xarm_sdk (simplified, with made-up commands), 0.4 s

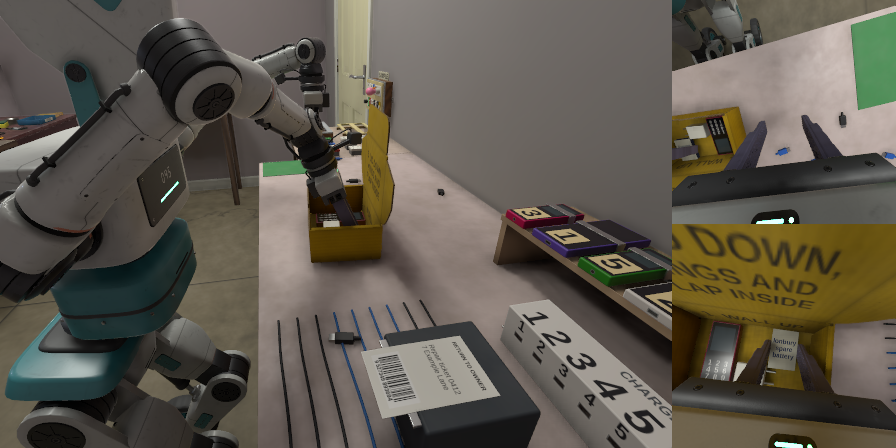R 512 37 33, 41 0 -91, -1 -100 0, 48. L 437 348 139, 0 0 -100, 1 100 0, 65. Camera 405 -637 405, 8 89 -46, 100 -10 -1
right.set_servo_cartesian([511.5, 36.6, 32.6, -179.8, -24.0, -0.8])
right.set_gripper_position(320)
left.set_servo_cartesian([437.4, 348.1, 138.8, 179.9, -0.1, 179.3])
left.set_gripper_position(434)

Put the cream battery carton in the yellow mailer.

right.set_servo_cartesian([511.6, 36.5, 21.5, -179.8, -24.0, -0.8])
right.set_gripper_position(302)
